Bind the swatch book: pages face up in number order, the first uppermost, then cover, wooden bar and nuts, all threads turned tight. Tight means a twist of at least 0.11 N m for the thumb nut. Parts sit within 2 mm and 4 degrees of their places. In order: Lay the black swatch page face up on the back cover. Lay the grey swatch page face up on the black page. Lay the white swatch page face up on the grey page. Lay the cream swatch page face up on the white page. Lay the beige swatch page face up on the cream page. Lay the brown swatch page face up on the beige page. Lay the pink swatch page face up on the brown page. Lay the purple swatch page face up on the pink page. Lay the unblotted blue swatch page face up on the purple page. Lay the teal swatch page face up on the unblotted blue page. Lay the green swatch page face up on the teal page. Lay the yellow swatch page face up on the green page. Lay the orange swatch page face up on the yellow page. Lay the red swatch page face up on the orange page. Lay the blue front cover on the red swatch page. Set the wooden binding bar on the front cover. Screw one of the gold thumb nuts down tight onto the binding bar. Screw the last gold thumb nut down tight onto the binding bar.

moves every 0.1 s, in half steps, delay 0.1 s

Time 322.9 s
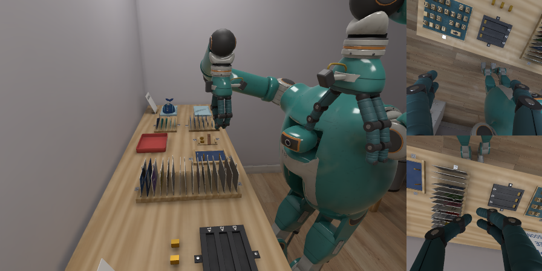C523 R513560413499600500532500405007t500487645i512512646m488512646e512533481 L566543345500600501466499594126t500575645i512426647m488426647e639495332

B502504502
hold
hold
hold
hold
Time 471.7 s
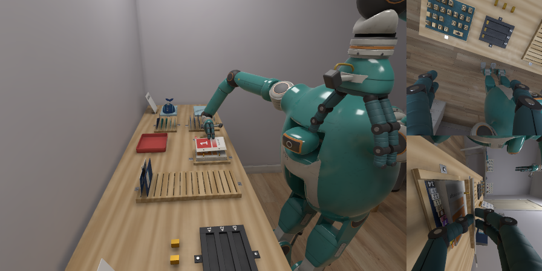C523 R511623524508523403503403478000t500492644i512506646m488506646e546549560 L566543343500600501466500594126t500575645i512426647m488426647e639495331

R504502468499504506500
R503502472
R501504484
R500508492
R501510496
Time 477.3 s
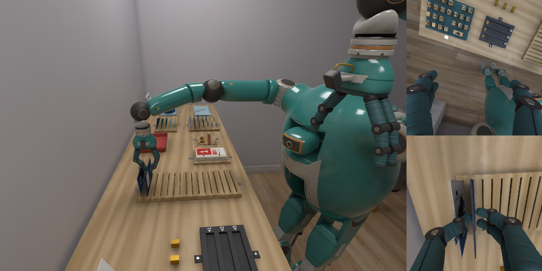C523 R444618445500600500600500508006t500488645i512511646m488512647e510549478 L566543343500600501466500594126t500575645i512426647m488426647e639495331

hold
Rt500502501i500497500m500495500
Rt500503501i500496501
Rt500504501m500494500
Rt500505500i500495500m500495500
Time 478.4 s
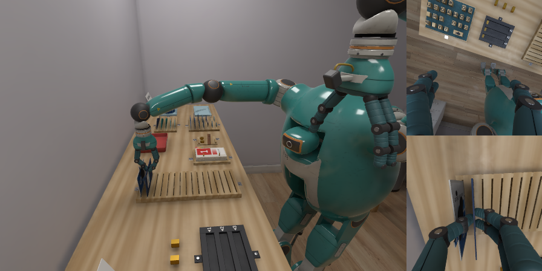C523 R444618445501600500600499508000t500492645i512507646m488507646e510549478 L566543343500600501466500594126t500575645i512426647m488426647e639495331

R500488500
R500478500
R500472500
R498472500
R500476500
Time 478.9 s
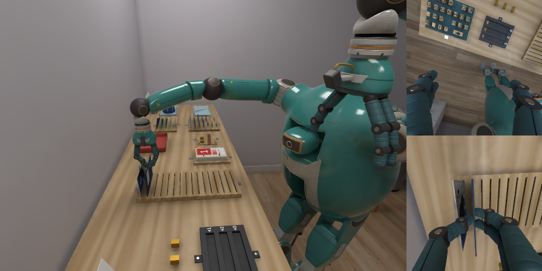C523 R444613445500600500600500508000t500492645i512507646m488507646e510546478 L566543343500600501466500594126t500575645i512426647m488426647e639495331

R500486500
hold
R500500500
hold
R500492502
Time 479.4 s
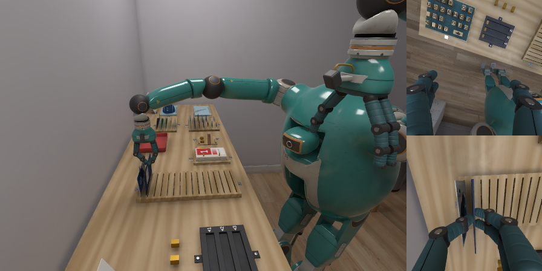C523 R444611445501600500600499508000t500493645i512507646m488507646e510545478 L566543343500600501466500594126t500575645i512426647m488426647e639495331

R499458506502500502500
R499422516
R497408544
R496416571498502498500
R499440586493508493500
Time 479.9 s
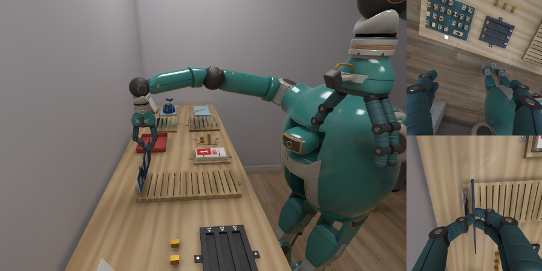C523 R443592454500600500600500507000t500493645i512507646m488507646e511534486 L566543343500600501466500594126t500575645i512426647m488426647e639495331

R506466591487516485500
R521484582480526476500
R535494570477534471500
R548502565475536471500
R560506567476536469500e524494605
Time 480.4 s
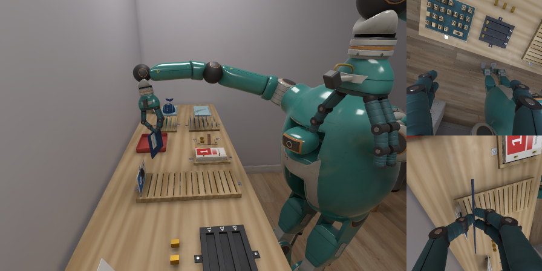C523 R451588475518596479596478484000t500493645i512507646m488507646e512533507 L566543343500600501466499594126t500575645i512426647m488426647e639495331

R570510571474536468500e535494613
R576514570473536470500
R582518571476534469500
R586522572474534468500
R588524570474536468500
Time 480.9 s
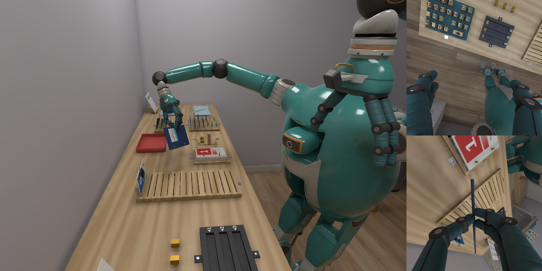C523 R472592494532579448576446464000t500493645i512507646m488507646e526534539 L566543343500600501466499594126t500575645i512426647m488426647e639495331

R588528569474536468500
R587532566474534468500
R585534564473534470500
R580538559475536471500
R573542555476536469500
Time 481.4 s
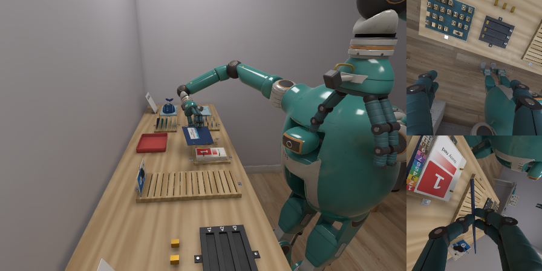C523 R496601511528553420543418461000t500493645i512507646m488507646e547537559 L566543343500600501466499594126t500575645i512426647m488426647e639495331

R566548550474534468500
R555550543474534468500
R542554535475534471500
R531558529477532473500
R518558520485520483500
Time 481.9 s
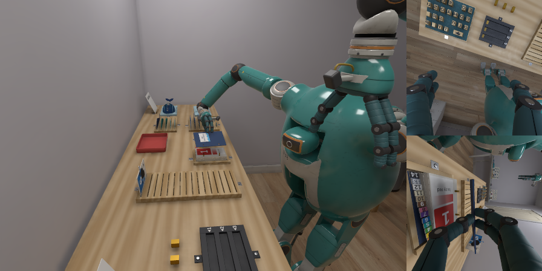C523 R510615522511526404506403475000t500493645i512507646m488507646e549543562 L566543343500600501466500594126t500575645i512426647m488426647e639495331

R506554511495510493500
R501532504
R500510500500500500500
hold
hold
R502500488499502506500
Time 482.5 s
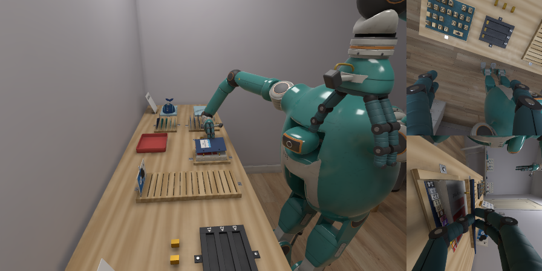C523 R511622524507523403502403477000t500493645i512507646m488507646e546549561 L566543343500600501466500594126t500575645i512426647m488426647e639495331

R507500477500506510500
R506500481
R502502488
R499508494
R498512498
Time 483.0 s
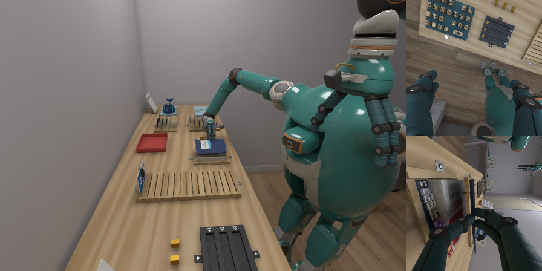C523 R511623520504523403506403477000t500493645i512507646m488507646e548547561 L566543343500600501466500594126t500575645i512426647m488426647e639495331

R500512502
R502512500
R500512500
R500512502i500490497m500487494
hold
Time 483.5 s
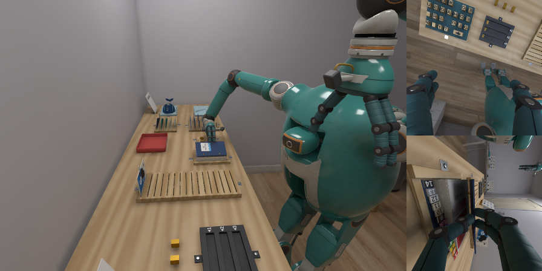C523 R511626520504523403506403477000t500493645i512507646m488506646e546550561 L566543343500600501466500594126t500575645i512426647m488426647e639495331

hold
hold
R500498500t500507497i500495498m500493497
Rt500501500i500500499m500499500
R498496510t500499500i500502500m500501500
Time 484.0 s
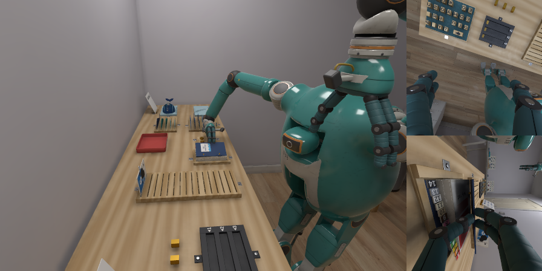C523 R511627520504523403506403477000t500492645i512507647m488507647e546550561 L566543343500600501466500594126t500575645i512426647m488426647e639495331

R498494520t500497500i500503500m500503500
R498488528t500497499i500504500m500504499
R498480532502498502500t500495500i500505500m500506500
R497452534513486515500
R495424534529472530500
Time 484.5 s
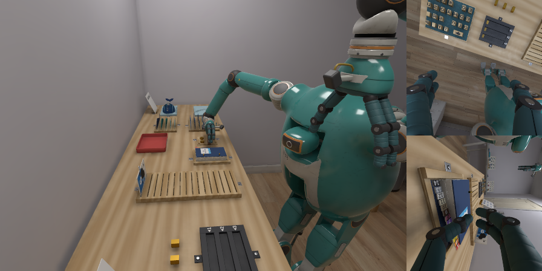C523 R511623527506525403508403475008t500487645i512512647m488512646e549546562 L566543343500600501466500594126t500575645i512426647m488426647e639495331

R495412534535464538500
R497420534534466535500t500499500
R498452522520480520500
R498486508507494505500
hold
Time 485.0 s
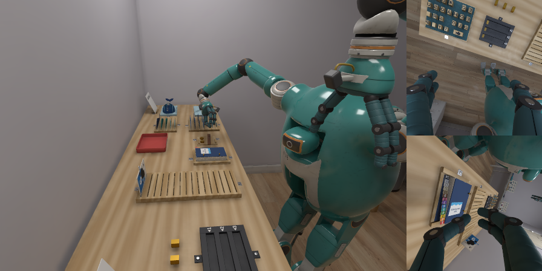C523 R510605535517552416540419458012t500485645i512514647m488514647e561534565 L566543343500600501466500594126t500575645i512426647m488426647e639495331

hold
R502500500
Rt500491503i500509502m500509502
Rt500476506i500528505m500528505
Rt500452503i500546503m500545503
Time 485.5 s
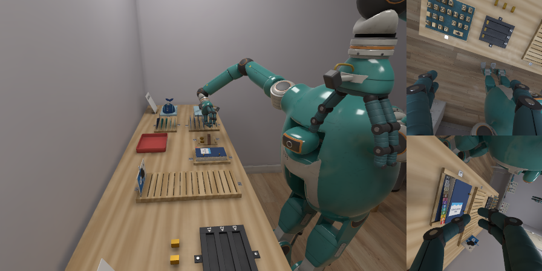C523 R510605535517552416540418458020t500481647i512518648m488518648e561534565 L566543343500600501466500594126t500575645i512426647m488426647e639495331

Rt500449497i500548498m500545499
Rt500462495i500536495m500534496
Rt500482495i500520495m500521495
Rt500493498
hold
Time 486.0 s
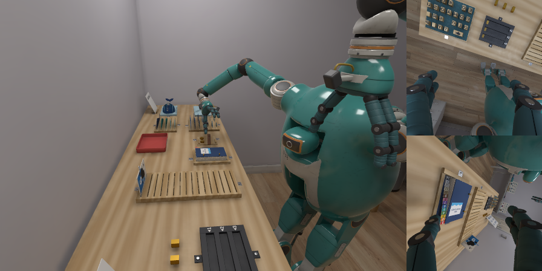C523 R510605535517552416540418458126t500426646i512572647m488571648e561534565 L566543343500600501466500594126t500575645i512426647m488426647e639495331

R500504502502498502500t500503499i500497499m500498499
R500520510510490512500t500512500i500489500m500489500
R498538518520480522500i500488500m500488500
R498540528529472530500t500511500i500489500m500489500
R499534536534466535500t500508500i500489500m500489500
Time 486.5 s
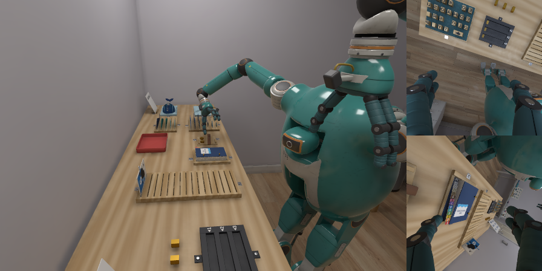C523 R510611538519562424553428455109t500436646i512562647m488562647e560534565 L566543343500600501466500594126t500575645i512426647m488426647e639495331

R500528543534466535500i500489500m500489500
R499524545533466531500t500505500i500489500m500489500
R499524547531466529500t500506499i500489499m500489499
R499524547529468526500t500507499i500489494m500489494e521496506
R501524547528468524500t500508500i500488490m500488490
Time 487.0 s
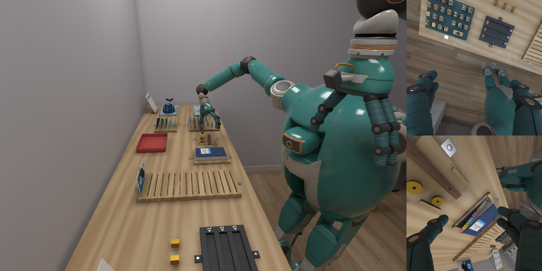C523 R510619551517587454584463461083t500446646i512546646m488546646e566532566 L566543343500600501466500594126t500575645i512426647m488426647e639495331

R501526545528468522500t500509499i500487485m500487485
R501530545529470520500t500509496i500489489m500489489
R500530543529470520500t500509492i500490493m500490493
R501530537527470518500t500509489i500491498m500491498
R502530533526472515500t500512487i500494499m500494499
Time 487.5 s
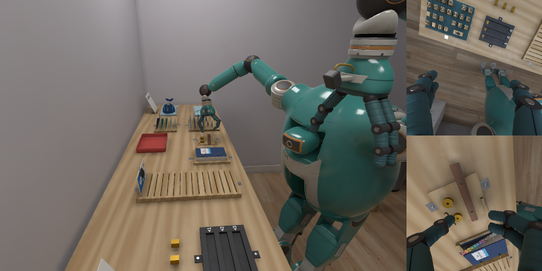C523 R509627564508598483598490483051t500460640i512528631m488528631e569530567 L566543343500600501466500594126t500575645i512426647m488426647e639495331

R500532529522476513500t500510491i500495500m500496500
R499532524516482511500t500508495m500498500
R500530520511490506500t500506499
R501526516t500505500
R500516510t500505500
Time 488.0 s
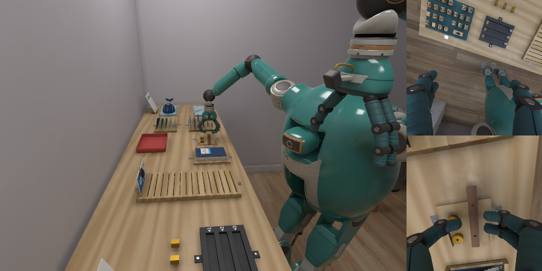C523 R509635571500600500600500499032t500473629i512522631m488522631e568531566 L566543343500600501466500594126t500575645i512426647m488426647e639495331

R499506504500500500500t500503500
R500500500
hold
hold
hold
R498520500
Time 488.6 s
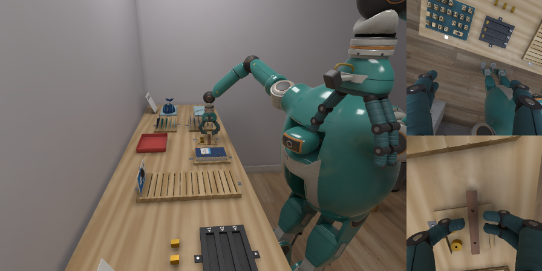C523 R509636572500600500600500499028t500477629i512522631m488522631e568531566 L566543343500600501466500594126t500575645i512426647m488426647e639495331

R496536499
R498532500500498500500
R498518498
R500508500
R500508500
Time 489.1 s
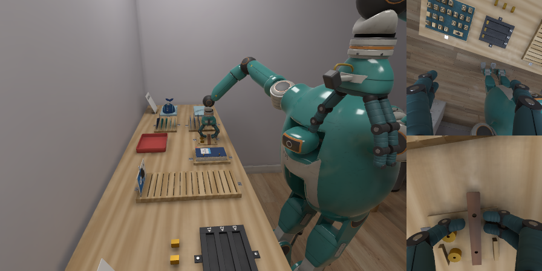C523 R509642572500600500600500500028t500477629i512522630m488522630e564533566 L566543343500600501466500594126t500575645i512426647m488426647e639495331

Ri500501500
hold
Ri500501501
hold
Rt500499502
hold
R500504498
Rm500499501
Rt500503501i500497501m500496501
Rt500504501i500495501m500495501
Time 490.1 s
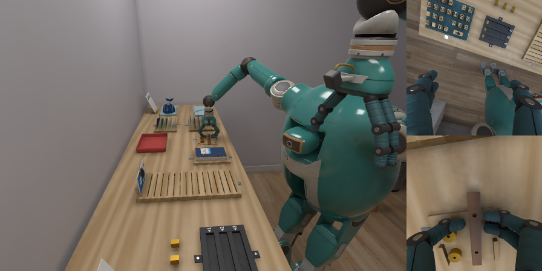C523 R509642572499600500600501500027t500478629i512522630m488522630e564533566 L566543343500600501466500594126t500575645i512426647m488426647e639495331

Ri500495500m500495500
R502506500t500503500i500495500m500495500
Rt500503500i500495500m500495500
Ri500495500m500495500
Rt500498500i500495500m500500501
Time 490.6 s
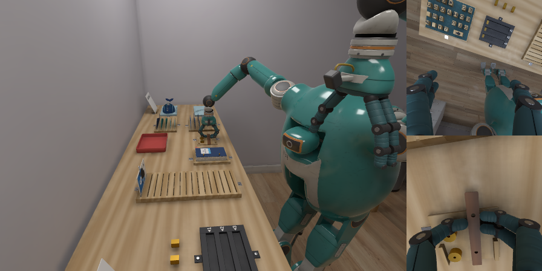C523 R509642572499600500600501500016t500482629i512515630m488515630e564533566 L566543343500600501466500594126t500575645i512426647m488426647e639495331

Rt500499500i500500499m500499500
Rt500502499i500499499m500498499
hold
R500504500t500504499
R500502500i500498500
hold
R500500500
hold
R500498500
hold
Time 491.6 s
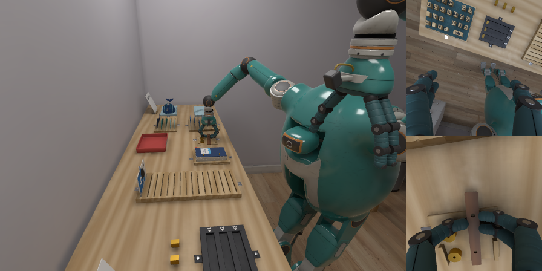C523 R509642572500600500600500500015t500482629i512514630m488514630e564533566 L566543343500600501466500594126t500575645i512426647m488426647e639495331

R500498500i500497499m500497499
R500496500
R500494500t500504499i500496499m500496499
R500490500
R500486500
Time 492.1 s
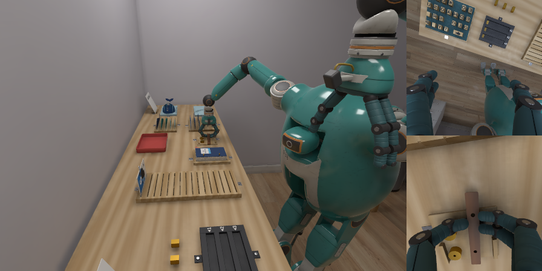C523 R509641572500600500600500500014t500482629i512514631m488514631e565532566 L566543343500600500466500594126t500575645i512426647m488426647e639495331

R501482496500498500500
R500466480500480500500
R498454461500458500500
R498458449498446500500e526496505
R498468438498442500500
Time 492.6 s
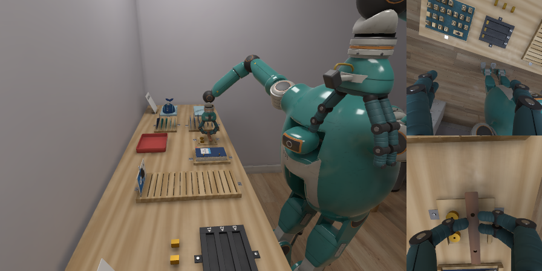C523 R508632566500600500598500521014t500482630i512513631m488513631e570530567 L566543343500600500466500594126t500575645i512426647m488426647e639495331

R498476430500442500500
R497480424500442500500
R496486416498442500500
R498490410498442500500
R496492407500442500500
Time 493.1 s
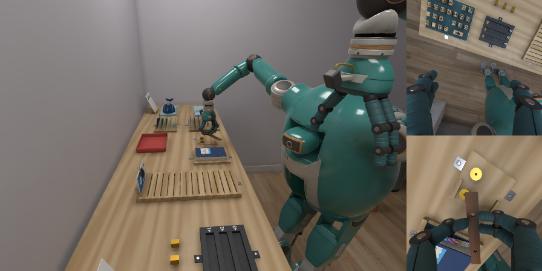C523 R508626545500600500572500570014t500482630i512513631m488513631e568530566 L566543343500600500466500594126t500575645i512426647m488426647e639495331

R496496407500442500500
R496500407498442500500
R498502408498442500500
R497504412498442500500
R496506418498444500500
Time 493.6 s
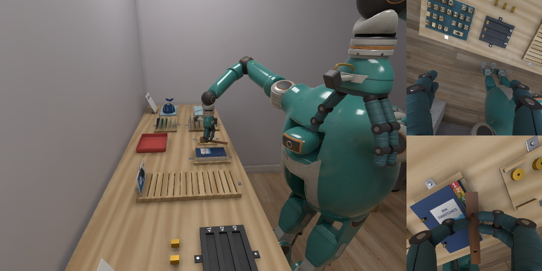C523 R506626519500600500523500597014t500482630i512513631m488513631e555534562 L566543343500600500466500594126t500575645i512426647m488426647e639495331

R496510426498454500500
R497512434498468500500
R500508461500484502500
R500502488
hold
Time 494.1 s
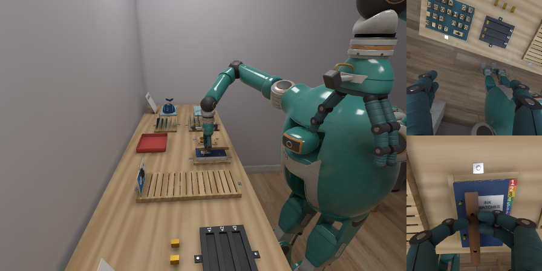C523 R506628503500600500492500600014t500482630i512513631m488513631e546537558 L566543343500600500466500594126t500575645i512426647m488426647e639495331

hold
hold
hold
R498502498500500498500
R497502495
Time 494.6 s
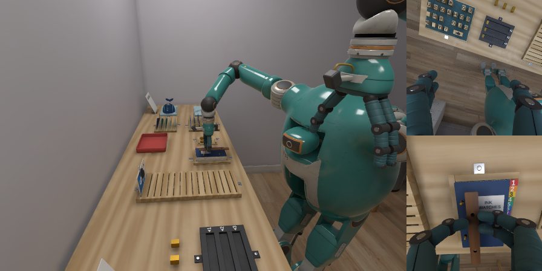C523 R506628503500600500492500600014t500482630i512513631m488513631e545537558 L566543343500600501466500594126t500575645i512426647m488426647e639495331

R494502491500500498500
R494504491e486500489
R496504491500500498500e486498489 Le500500500
R496502491
R496506491502500498500
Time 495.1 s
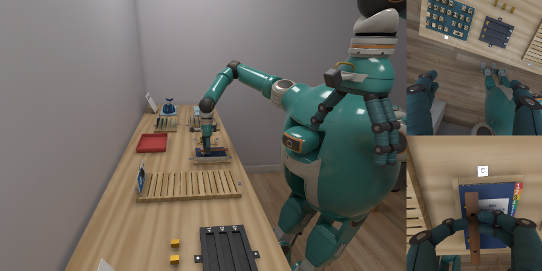C523 R504629500502600500492500600014t500482630i512513631m488513631e542538556 L566544343501600501466500594126t500575645i512426647m488426647e639495331

R494500491502500498500
R496504491500500498500
R496506491
R496506491
R497506495
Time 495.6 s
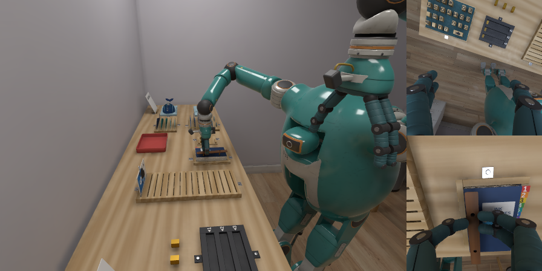C523 R503630498502600501492500600014t500482630i512513631m488513631e539539553 L566543343500600501466500594126t500575645i512426647m488426647e639495331

R498508498
R500508500
R500508500
R500510500
R500510500
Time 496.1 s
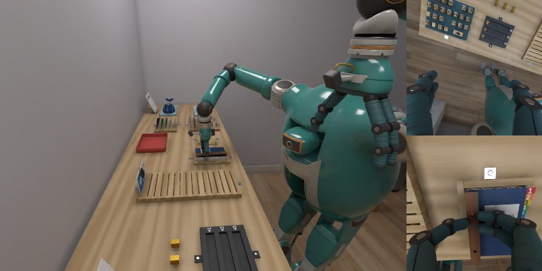C523 R503632497502600501492500600014t500482630i512513631m488513631e538540553 L566543343500600501466500594126t500575645i512426647m488426647e639495331

R500510500t500505497i500496498m500497499
R500508500
R500506500
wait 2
R500502502t500502499i500498499m500498499
R500500502t500500501i500500501m500499500
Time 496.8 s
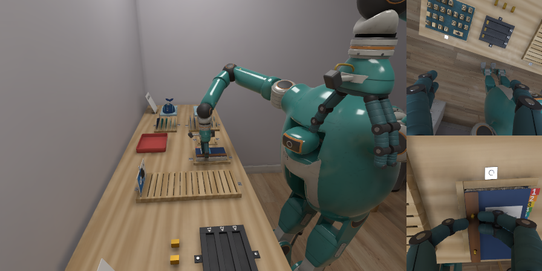C523 R503634497502600501492500600014t500482629i512513631m488513631e538540553 L566543343500600501466500594126t500575645i512426647m488426647e639495331

Rt500498500i500502500m500502500
R500500500t500497500i500503500m500503500
R500496500t500495500i500505500m500505500
R500490500t500493500i500509500m500509500
R500484500t500496500
R498478508502496500500
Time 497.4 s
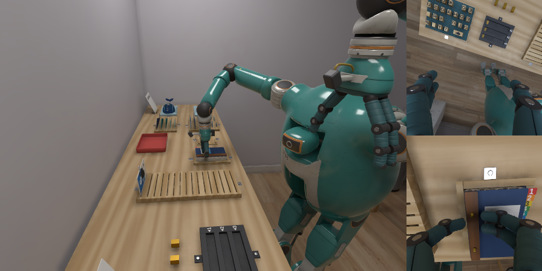C523 R503632497502600501492500600028t500476630i512521631m488521631e538540553 L566543343500600500466500594126t500575645i512426647m488426647e639495331

R495474546500482500500
R492476590498470500500
R492488613498468500500
R492498615498470502500
R490504614498472502500
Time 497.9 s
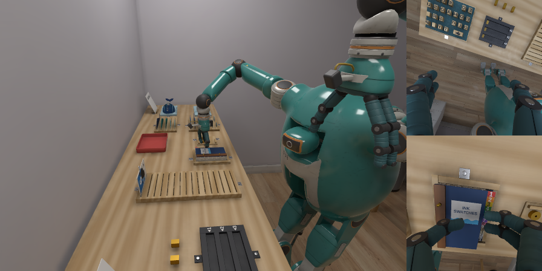C523 R501627521501600501469500595031t500475630i512524631m488523631e553535562 L566543343500600501466500594126t500575645i512426647m488426647e639495331

R490508614498472500500
R490514614500472500500
R490520614500474502500
R491524606500476502500
R492528594500476502500
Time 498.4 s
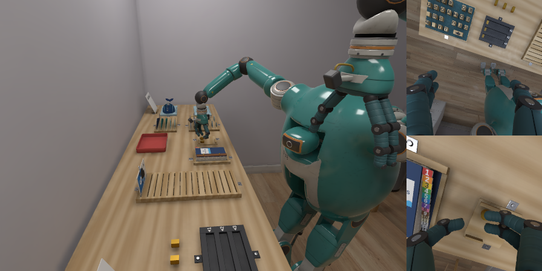C523 R498631552501600500447500585031t500475630i512524631m488523631e560533564 L566543343500600501466500594126t500575645i512426647m488426647e639495331

R493532578500482500500
R496530562500488500500
R497520536
hold
R500500500
